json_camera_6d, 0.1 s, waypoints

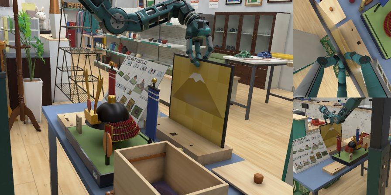R 202 -129 1059, 11 99 -5, -84 11 53, 2, tips 0 -6 151, 13 8 153, -6 3 150. Base. Camera 1208, 5 -96 -26
{"arm": {"position": [0.202, -0.129, 1.059], "rotation": [-0.529, 0.017, -0.848, -0.842, 0.115, 0.527], "gripper": 0.002, "thumb": [0.000, -0.006, 0.151], "index": [0.013, 0.008, 0.153], "middle": [-0.006, 0.003, 0.150]}, "base": [0.000, 0.000, 0.000]}

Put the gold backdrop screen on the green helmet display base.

{"arm": {"position": [0.203, -0.165, 1.049], "rotation": [-0.531, 0.025, -0.847, -0.839, 0.122, 0.530], "gripper": 0.025, "thumb": [0.000, 0.016, 0.136], "index": [-0.020, -0.011, 0.127], "middle": [0.021, -0.012, 0.128]}, "base": [0.000, 0.000, 0.001]}
